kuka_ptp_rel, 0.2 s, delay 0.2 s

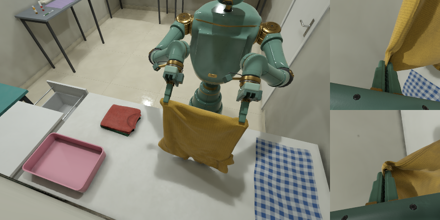R joints 79 18 -44 85 57 -102 -20, 688 -146 465, 85 2 -53, -53 0 -85, 3. L joints 81 17 -47 83 56 -101 -17, 694 140 460, 85 1 -53, -53 0 -85, 3. Torso joints 387. Base. Camera 1112 9 964, -58 -23 -78, -32 95 -3

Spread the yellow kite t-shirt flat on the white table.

R: PTP_REL {A1 3.64, A2 -1.67, A3 -0.24, A4 -5.81, A5 -3.70, A6 6.59, A7 -3.61}
R: GRIP(1.0)
L: PTP_REL {A1 3.41, A2 -1.41, A3 -0.16, A4 -5.03, A5 -3.72, A6 6.14, A7 -3.21}
L: GRIP(2.6)
